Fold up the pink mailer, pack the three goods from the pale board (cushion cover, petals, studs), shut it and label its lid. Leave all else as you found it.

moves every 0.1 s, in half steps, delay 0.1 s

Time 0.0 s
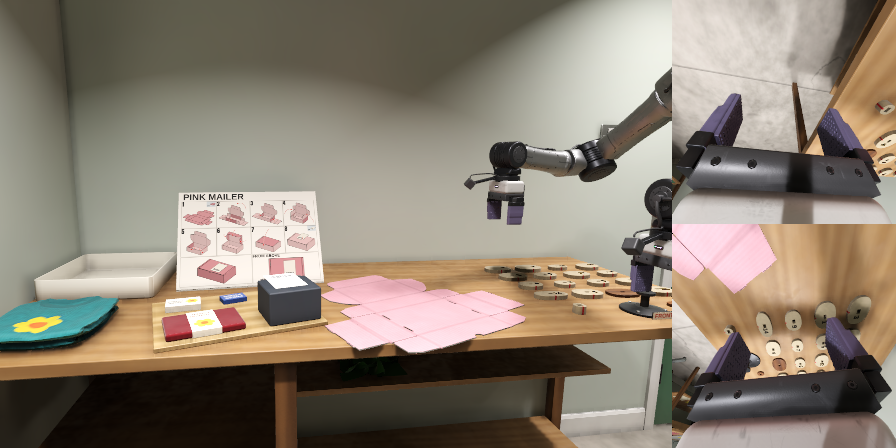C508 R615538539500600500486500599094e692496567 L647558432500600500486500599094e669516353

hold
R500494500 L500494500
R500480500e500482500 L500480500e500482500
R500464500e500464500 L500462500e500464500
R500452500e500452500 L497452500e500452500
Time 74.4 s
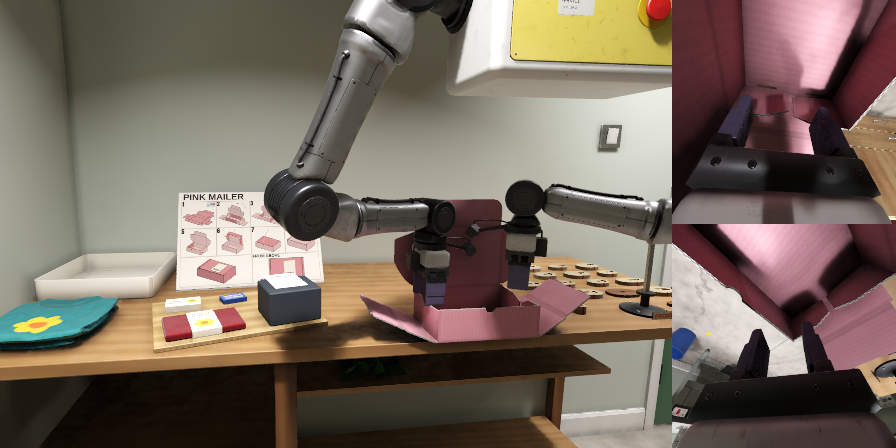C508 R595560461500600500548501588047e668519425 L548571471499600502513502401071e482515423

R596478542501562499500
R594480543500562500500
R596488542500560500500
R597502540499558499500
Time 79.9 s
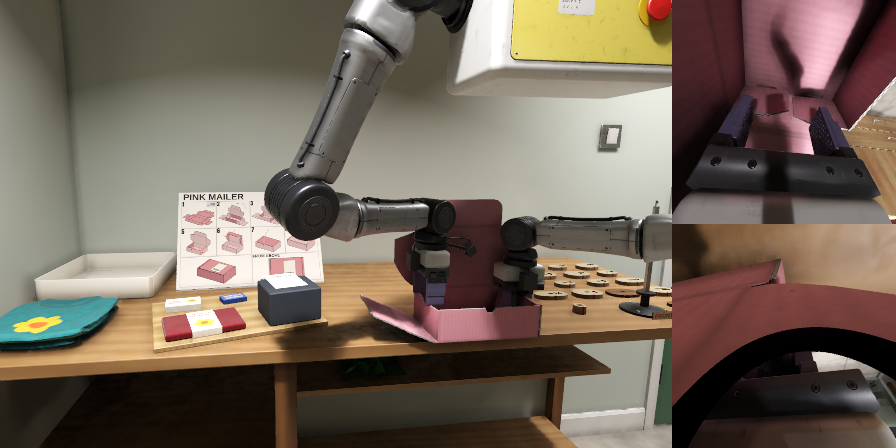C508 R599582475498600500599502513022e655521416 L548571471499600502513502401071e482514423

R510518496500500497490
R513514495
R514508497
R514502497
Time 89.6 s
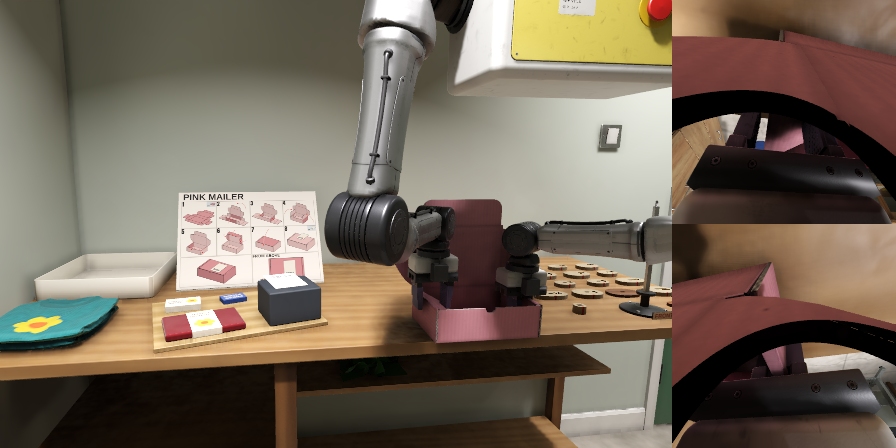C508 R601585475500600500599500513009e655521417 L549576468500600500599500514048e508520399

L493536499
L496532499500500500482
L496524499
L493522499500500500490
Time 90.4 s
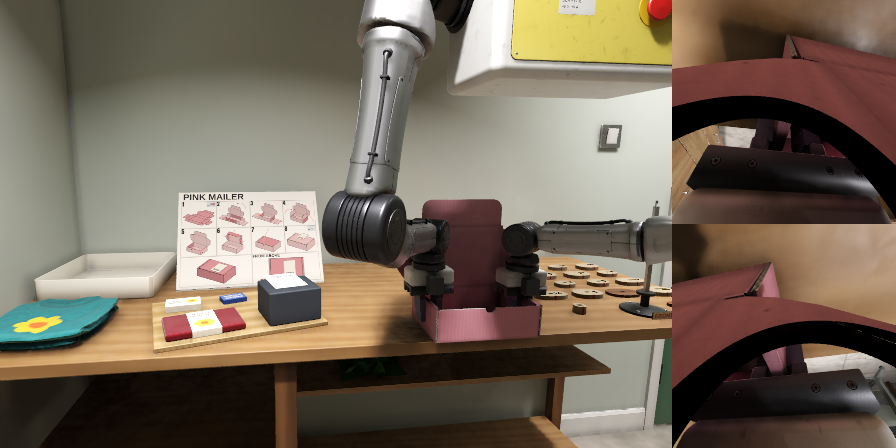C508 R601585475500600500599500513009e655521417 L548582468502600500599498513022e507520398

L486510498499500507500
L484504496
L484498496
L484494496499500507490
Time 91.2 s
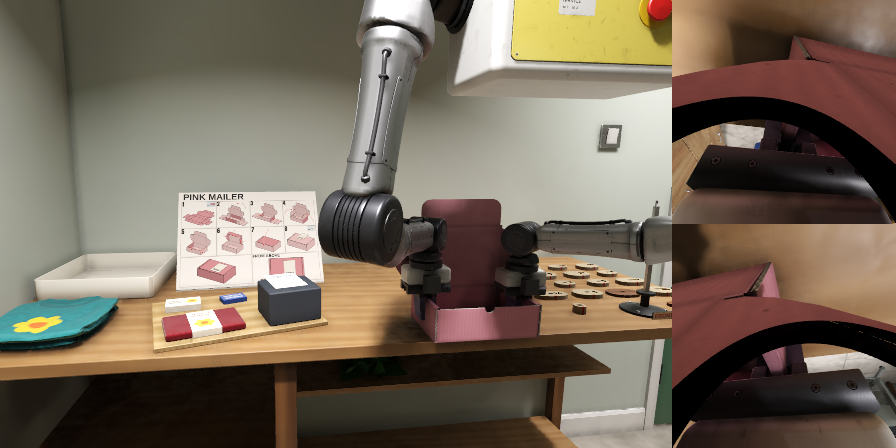C508 R600584475500600500599500513009e655522417 L546581468501600500599499513009e505520398

hold
hold
L499512501500500500508
L499524501
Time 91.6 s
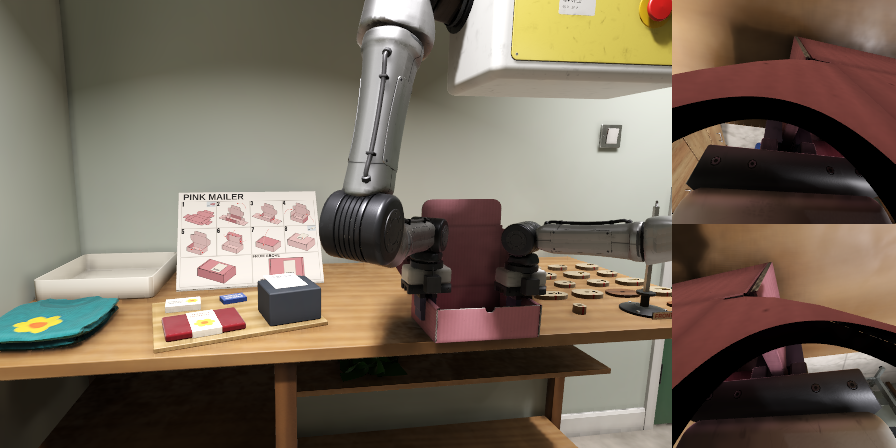C508 R600585475500600500599500513009e655522417 L546581468500600500599500514008e506520398

L499532501
L499540501
L500538500500500500508
L499528499
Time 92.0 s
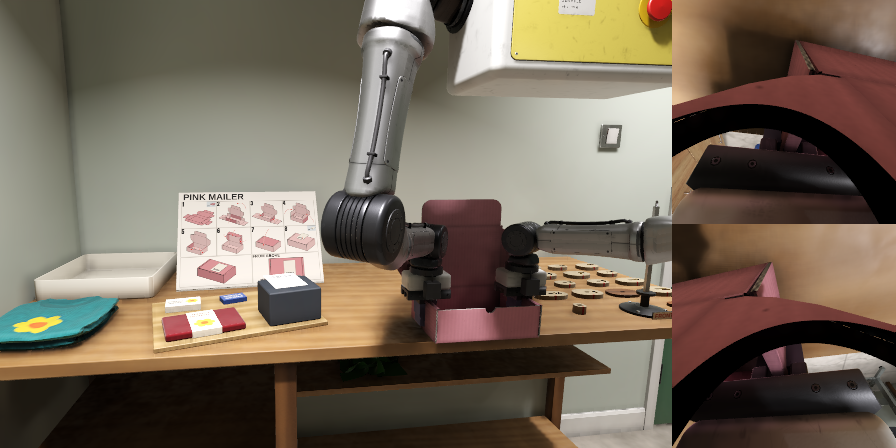C508 R600585475500600500599500513009e655521417 L546585468500600500599500514010e506520399

L499526499
L500528497
L500528497
L500528497497500500510
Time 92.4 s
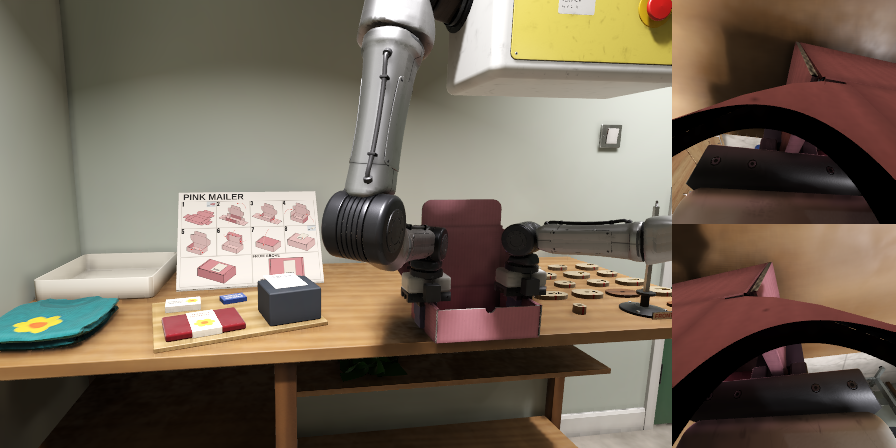C508 R600585475500600500599500513009e655521417 L546586468500600501599500514009e507520399

L500528497497500500506
L497526497
hold
hold
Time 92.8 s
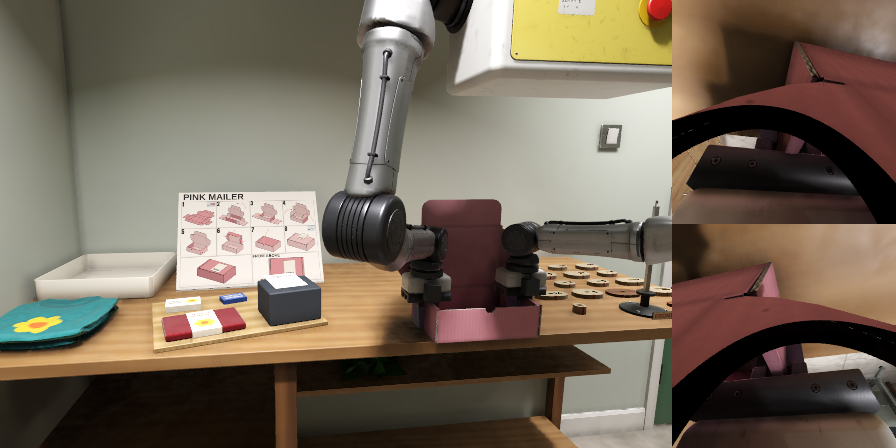C508 R600585475500600500599500513009e655521417 L546586468500600500599500514015e507520399

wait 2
L497504497499500501511
R500500503 L497482500
R495500514 L493470513
R482500530 L487466531
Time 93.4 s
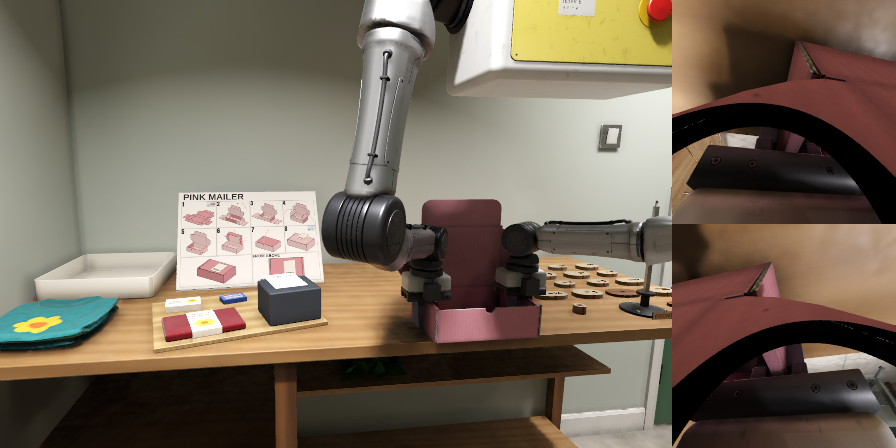C508 R600585475500600500599500513009e655522417 L546585468500600500599500514015e507521399

R469500553 L473468554
R461500567e463510562 L465470569
R461500573 L461472573
R462500574 L462472574
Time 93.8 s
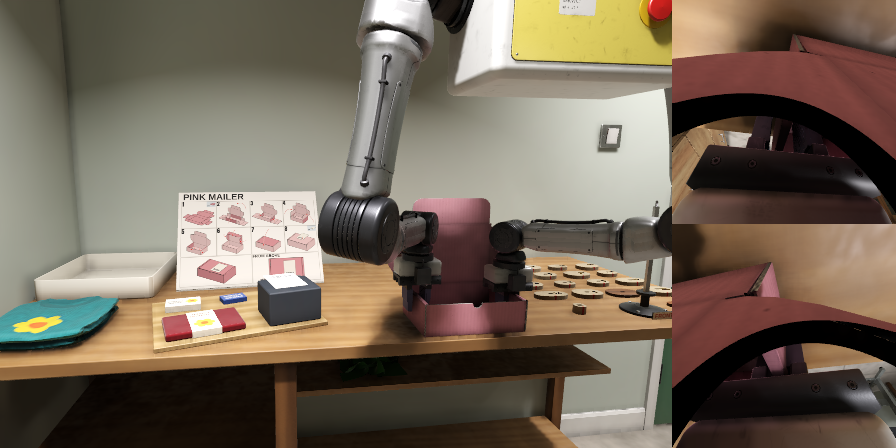C508 R595585485500600500599500513009e650523425 L541578477500600500599500513026e505521405

R462500572 L462472572
R461500573 L461472573
R461500573 L461474573e479496563
R463500570500500500500 L463474570
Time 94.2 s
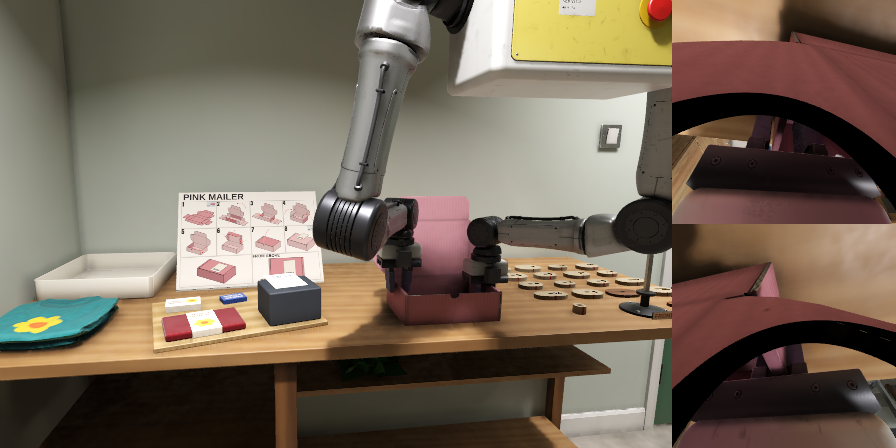C508 R588585500500600500599500513009e640524439 L533572492500600500599500513026e502522417

R470502557 L470474557
R477502542500500500515 L477470542
R489502520 L488464522
L496460507500500500473
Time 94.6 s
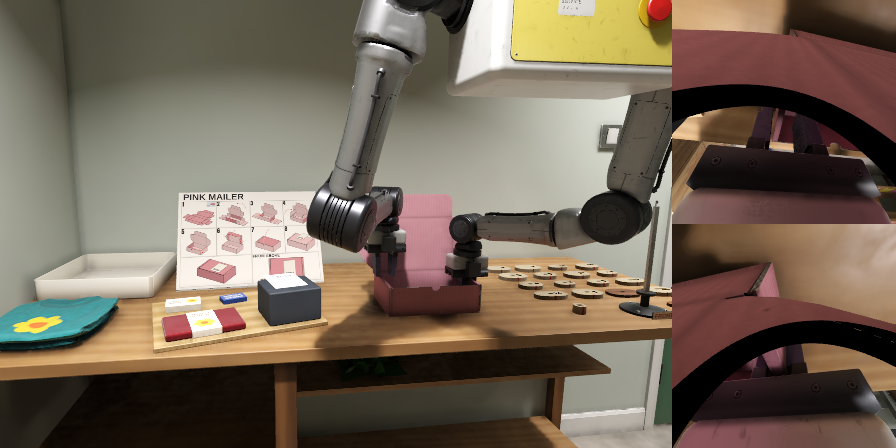C508 R581585512500600500599500513009e632522450 L527566505500600500599500514026e499521428

L499464499
R501496499 L496474496
R500476500 L490482496
R499450501 L481488493
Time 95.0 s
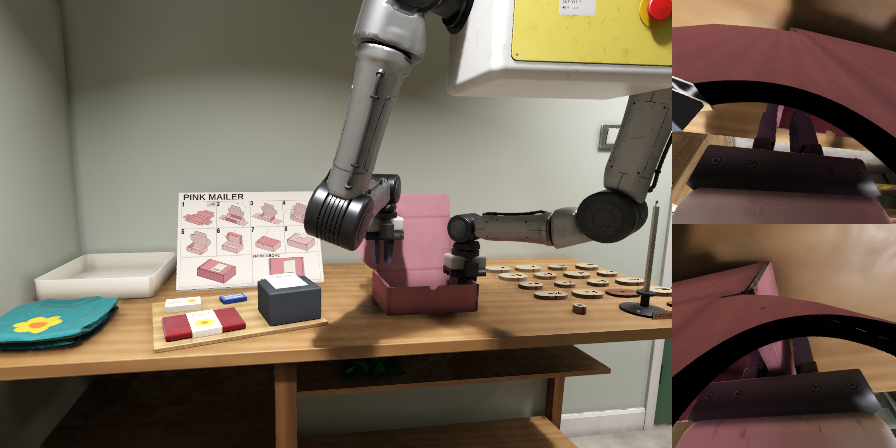C508 R581585513500600500599500513024e632522451 L526559506500600500599500513014e498520429

R497420500 L462494488
R497400497 L437500482
R498408487 L417504476
R502432474500500500476 L409506474
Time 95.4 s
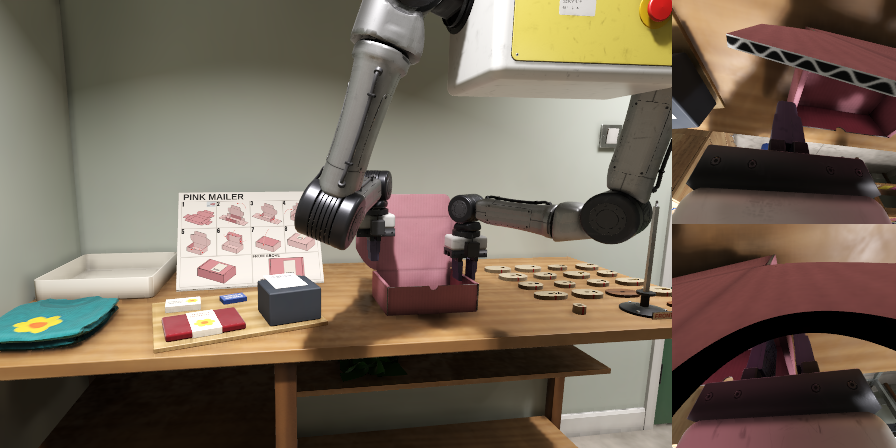C508 R581569513500600500599500513024e633522450 L519557503500600500599500513000e493519426

R506456450 L419504475
R510470432 L442504480
R511482428 L470502488
R511490439
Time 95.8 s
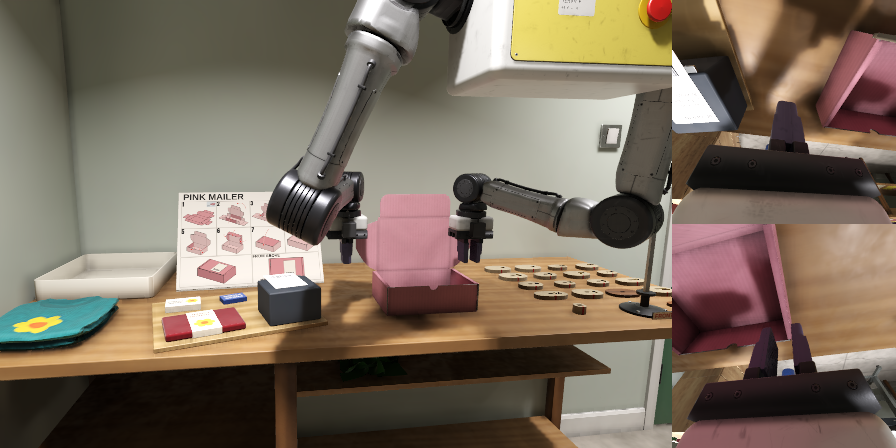C508 R581558504500600500599500513016e636523443 L502558499500600500599500514000e483515420

R506496464 L500500503
hold
R500500500
hold
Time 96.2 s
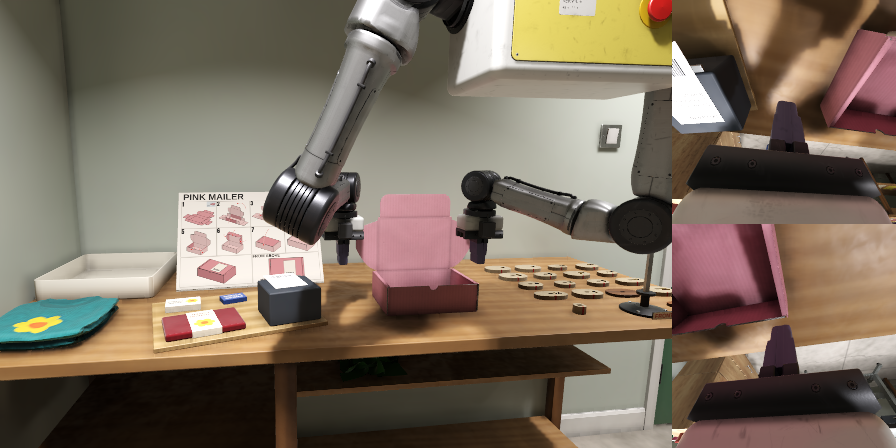C508 R583557496500600500599500513000e638524437 L501558498500600500599500514000e482515419

hold
B500501505
B500502514
B500504524
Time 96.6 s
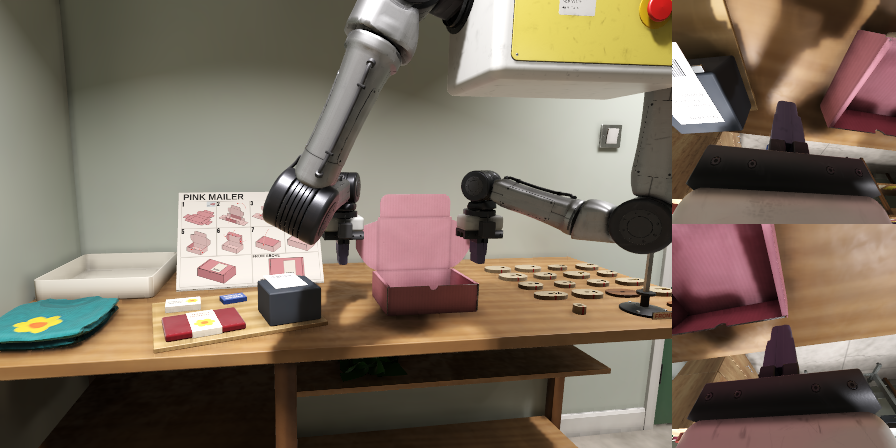C508 R583557496500600500599500514000e638524437 L501558498500600500599500514000e482515419

B500505534
B500507543
B500509552
B500511560
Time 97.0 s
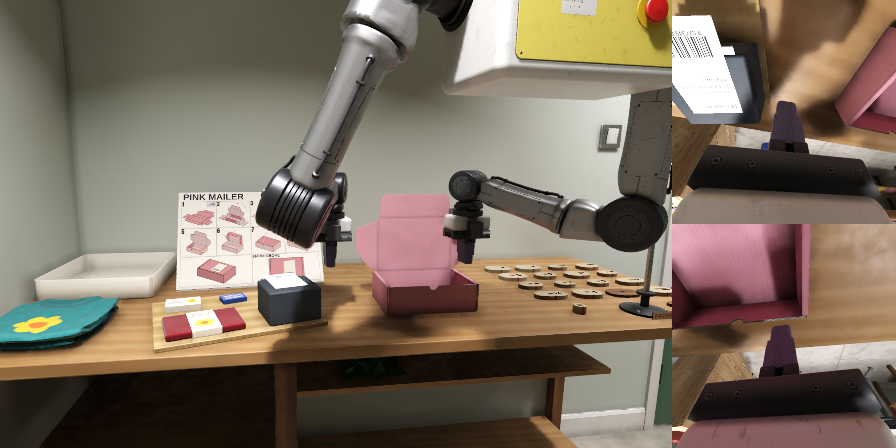C508 R575557495500600500598500521000e634524442 L494558492500600500598500521000e480515409

B501512567
R499500499 B502513573
B503514577
B504514582
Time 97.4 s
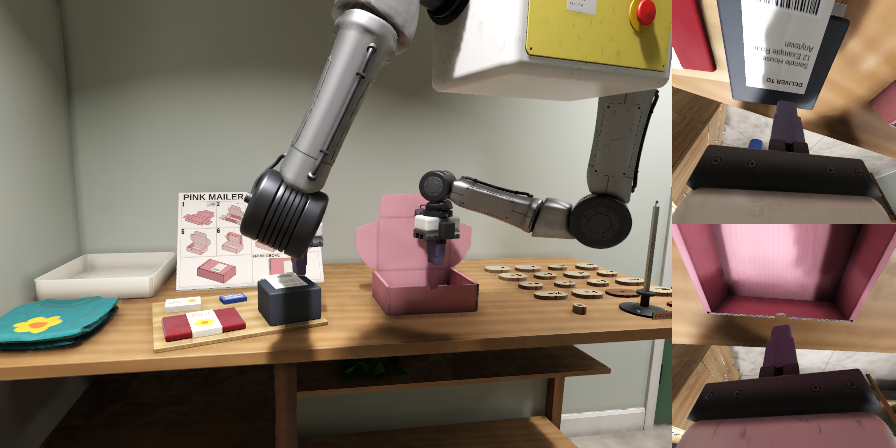C508 R557557492500600500593500538000e623524450 L477558474500600500593500538000e478515390

B505514584
B505515586
B506515585
B508514584
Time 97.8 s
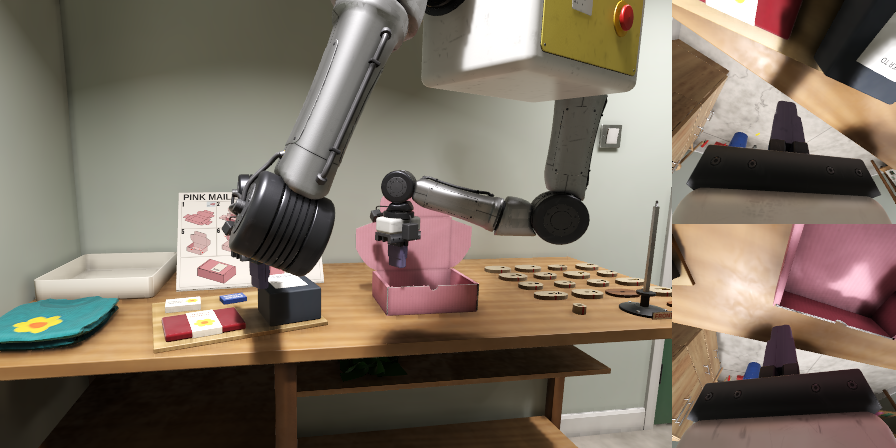C508 R530557484500600500579500561000e607524460 L458558446500600500579500561000e481515367

B508513582
B508512578
B508510573
B508509567
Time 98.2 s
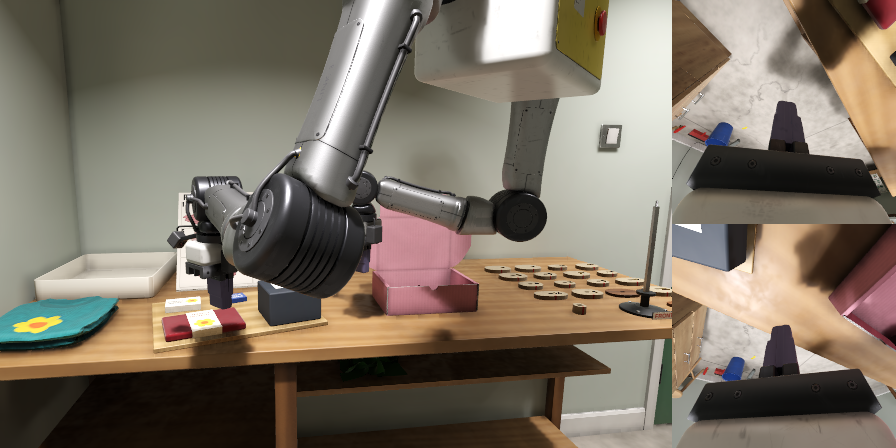C508 R510557473500600500565500576000e588524467 L448558421500600500565500576000e488515347

B507507560
B507506552
B505505543
B504504534
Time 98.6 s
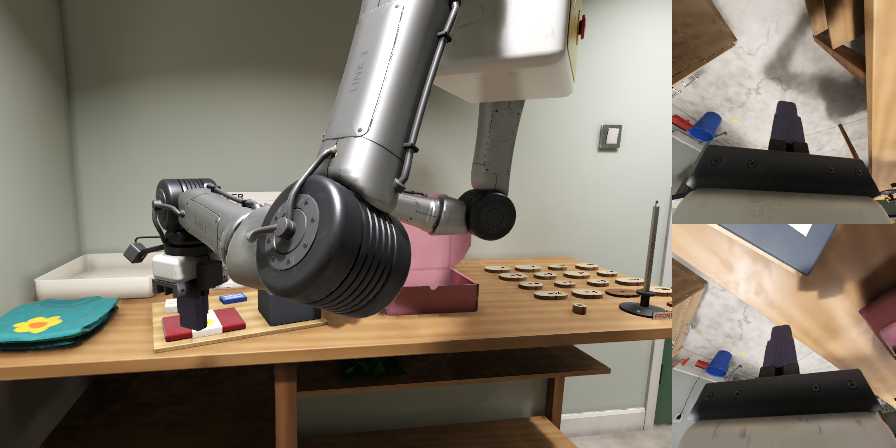C508 R495557461500600500550500587000e574524470 L443558398500600500550500587000e496515334

B503502524
B502501514
hold
hold
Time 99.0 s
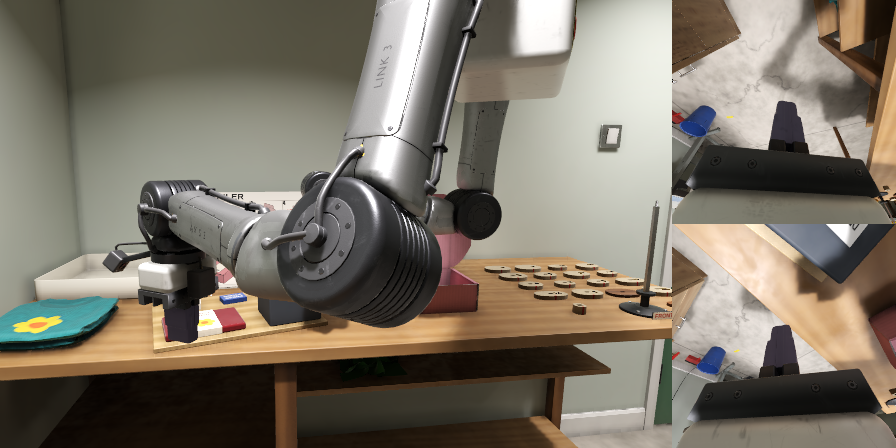C508 R489557455500600500542500591000e568524470 L443558388500600500541500591000e500515329

hold
hold
hold
hold
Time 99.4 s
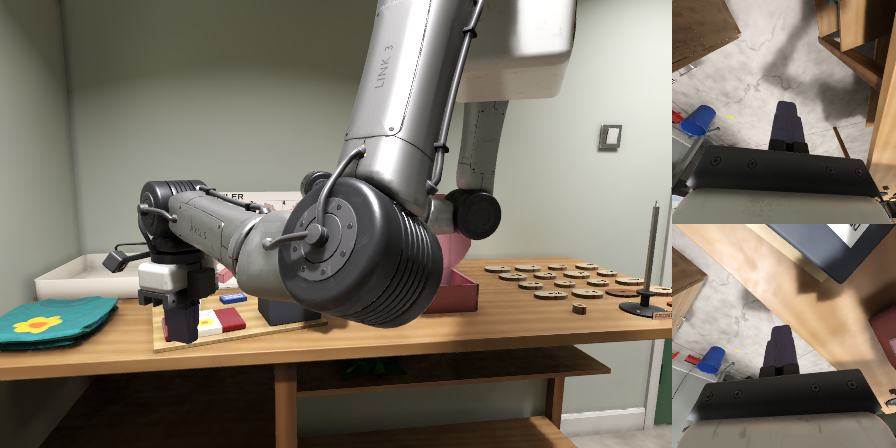C508 R489557455500600500542500591000e568524470 L443558387500600500541500591000e500515329

hold
L499502507501502499500
L493504521504506498500
L490504540507510498500e476500519
L486506558507514498500e462500525
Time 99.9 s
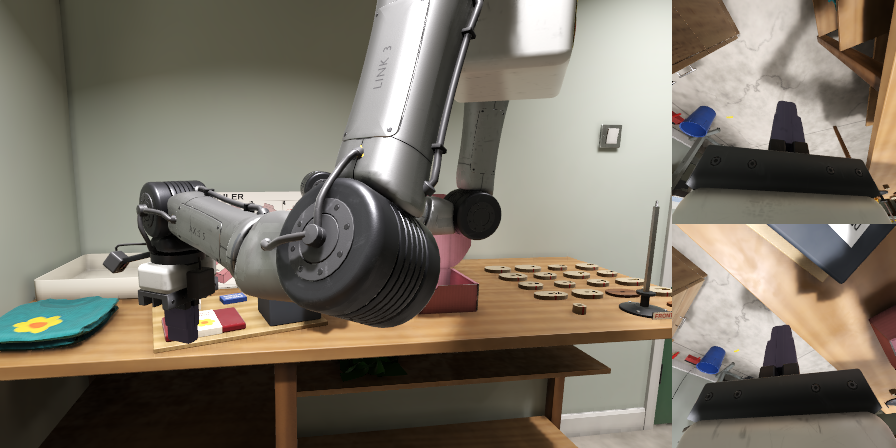C508 R489557455500600500541500591000e568524470 L443559389501600501543499590000e500515330

L480506573508518497500e453498535
L477504585511522497500e444496544
L474502597513526498500e438490551
L471500603513528498500e431486555
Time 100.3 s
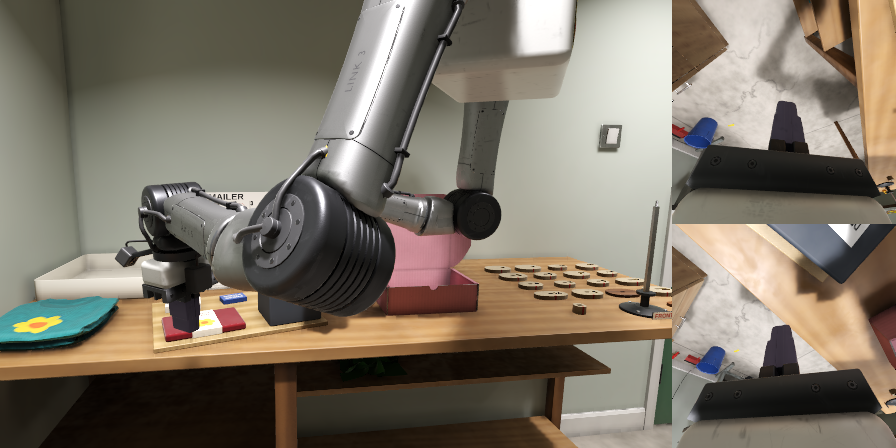C508 R489557455500600500541500591000e568524470 L439560403503600507553493584000e490515338

L469496605511530500500e425478561
L466490603510530501500e421472563
L461486599509530503500e421464563
L457482592507528504500e419456564
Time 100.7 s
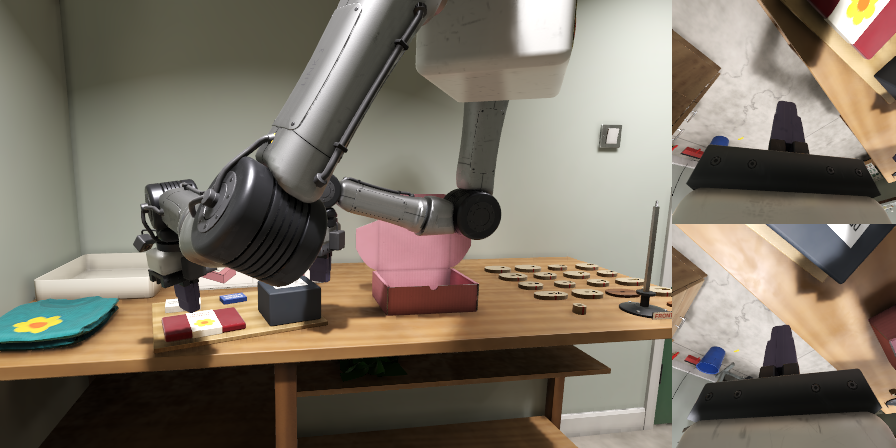C508 R489557455500600500541500591000e568524470 L433560425506599514570486570000e475511350

L452478582504526507500e424448563
L446476571502524507500e429444560
L443474559500522508500e435442557
L440470548499518510500e442442549
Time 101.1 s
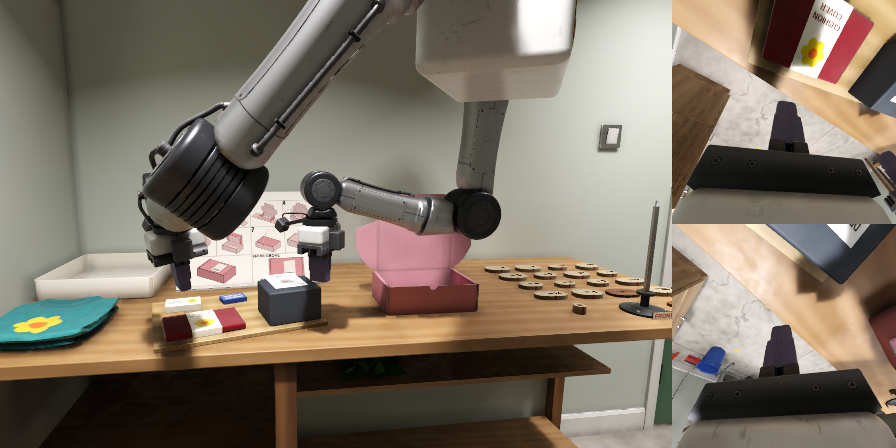C508 R489557455500600500541500591000e568524470 L424556442505599515582487555000e460501363

L443468540499514513500e449442542
L444468530497512511500e457448536
L448470522499510510500e465452531
L457474517497506509500e474462525
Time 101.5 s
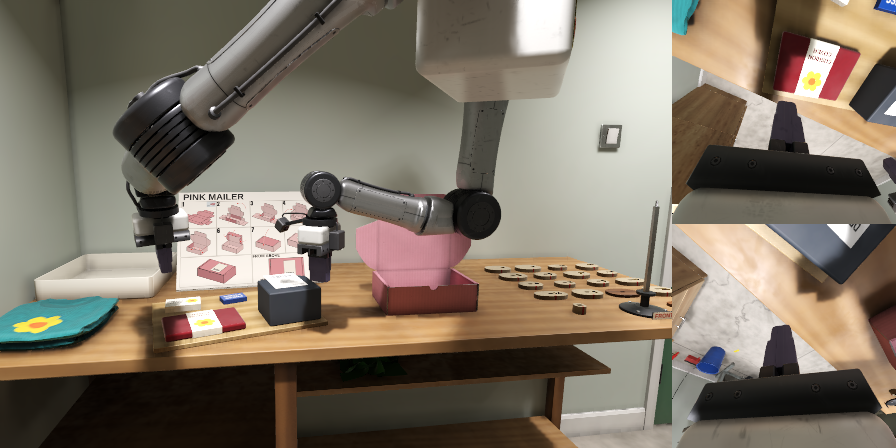C508 R489557455500600500541500591000e568524470 L412549451499599514589495546000e449489373

L468480511499504507500e482470516
L480488506499502504500e489482509
L490494502
hold
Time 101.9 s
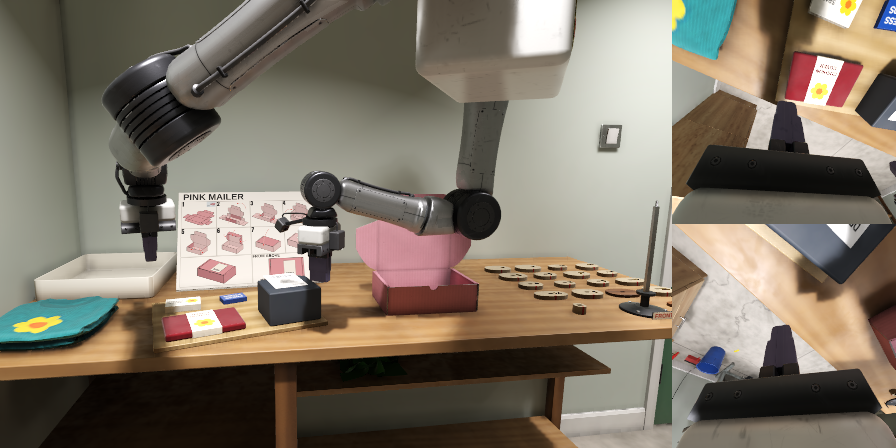C508 R489557455500600500541500591000e568524470 L404545454494599513591500542000e445482377

hold
hold
R499500499
R491498495e493498504
R481496488499500501500e480496512
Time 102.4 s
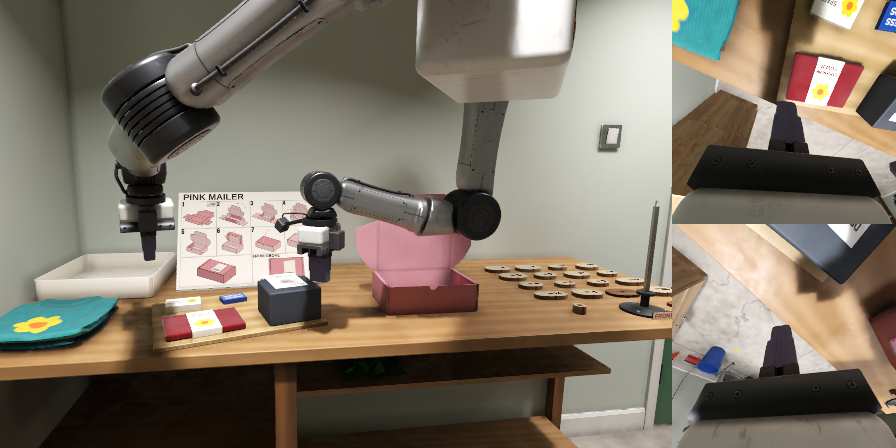C508 R489557455500600500542500591000e568524470 L404545454494599513590500543000e445482377

R471494481497502503500e469496518
R464492474494502503500e458494524
R457490470494502503500e446492531
R453488469496504502500e434486537
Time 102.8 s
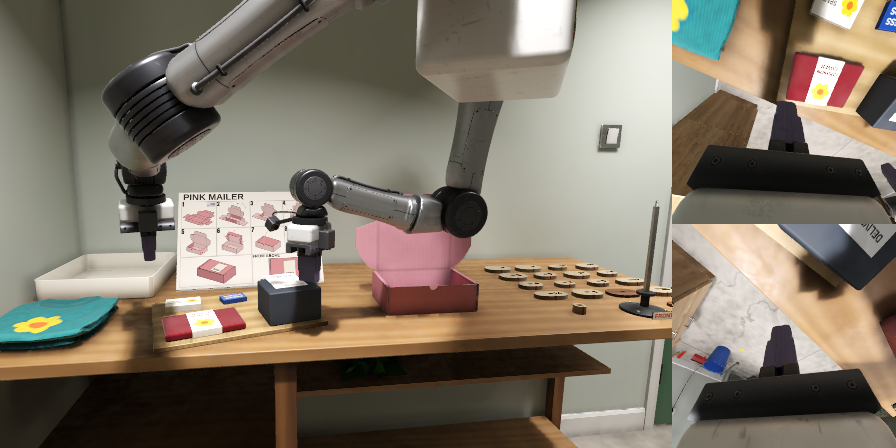C508 R482555450498600497542503591000e562523474 L404545454494599513590500543000e445482377

R450488469497506500500e426480540
R450488471497508497500e420474543
R451490478498510496500e416466547
R454492490503512494500e413458550
